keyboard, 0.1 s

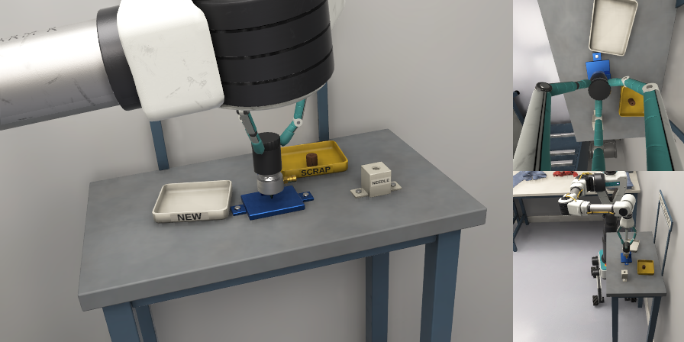R -17 330 755, -1 100 0, 38 0 92, 37, tips 0 -23 198, 22 14 199, -22 13 199. Camera 1294, -4 45 89, 100 9 0

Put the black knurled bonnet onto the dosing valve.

> f2 x15
